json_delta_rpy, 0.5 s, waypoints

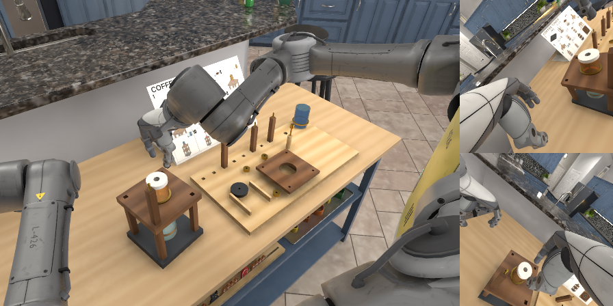R 615 92 350, 2 0 -100, 99 -15 2, 18, tips 15 27 135, 16 75 136, 7 48 77, -11 43 70. L 726 288 262, 0 0 -100, -77 64 0, 60, tips 12 -13 134, 26 -89 135, 7 -89 135, -11 -44 71. Base. Camera 186 463 836, 42 -64 -65, -83 -56 2

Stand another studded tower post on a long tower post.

{"right": {"position": {"x": 36.0, "y": -187.7, "z": -54.5}, "rotation": {"roll": -0.5, "pitch": 0.9, "yaw": -3.1}, "thumb": {"thumb_x": 0.4, "thumb_y": 0.9, "thumb_z": 0.1}, "index": {"index_x": -0.2, "index_y": -0.1, "index_z": 0.3}, "middle": {"middle_x": 0.3, "middle_y": -1.4, "middle_z": 3.2}, "ring": {"ring_x": 0.0, "ring_y": 0.0, "ring_z": 1.0}}, "left": {"position": {"x": 0.3, "y": -0.6, "z": 0.0}, "rotation": {"roll": 0.1, "pitch": 0.0, "yaw": 0.1}, "thumb": {"thumb_x": 0.2, "thumb_y": 0.8, "thumb_z": 0.0}, "index": {"index_x": -0.4, "index_y": -0.5, "index_z": -0.2}, "middle": {"middle_x": 0.0, "middle_y": 0.1, "middle_z": -0.2}, "ring": {"ring_x": 0.0, "ring_y": 0.0, "ring_z": 0.1}}, "base": {"forward": 0.0, "left": -0.1, "turn_left": 0.0}}
